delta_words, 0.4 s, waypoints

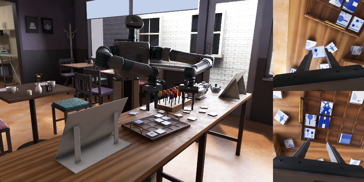R 113 452 1412, 0 100 0, -76 0 -65, 68. L 373 458 1443, 0 100 0, -94 0 35, 51. Base. Camera 1276, 0 23 97, 100 -1 0

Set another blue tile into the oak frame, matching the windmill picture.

R left 136 down 4 near 31 tipaway 0 L left 124 up 3 near 29 ccw 29 close 9 B500500500
